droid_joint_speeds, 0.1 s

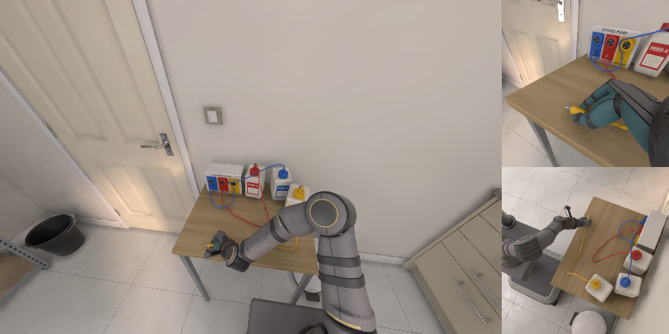R joints 1 49 53 129 30 -44 -3, 340 370 22, -5 61 -79, 100 9 0, 3, tips 14 27 104, 13 49 106, 6 38 53. Torso joints 515. Base. Camera 25 170 700, 78 10 -62, 13 -99 0

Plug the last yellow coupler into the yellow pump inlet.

[0.27, -0.23, 0.23, 0.12, 0.18, 0.17, 0.03, 1.00, 0.000, 0.000, 0.000, 0.000, 0.000, 0.000, 0.000, 0.000, 0.000, 0.000, 0.000, 0.000, 0.00]
